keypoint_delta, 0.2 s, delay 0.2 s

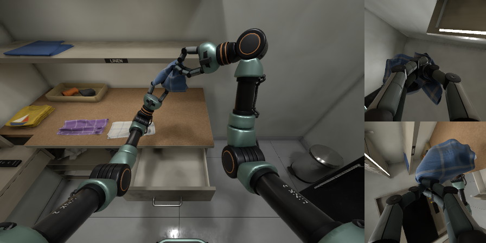R -8 210 491, -81 39 43, 31 92 -26, 0, tips 0 -8 145, 12 1 147, -12 3 146. L -81 315 573, 54 -75 37, -84 -47 28, 0, tips 0 5 146, 12 -3 147, -12 -5 148. Base. Head 0 45. Camera 1490, 0 71 70, 100 0 0

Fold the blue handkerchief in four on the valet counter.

R508516482495499492496499493t500523487i500481489m500483491 L492498495515500482513503484t500474484i500520489m500522488 B500500500 E500500
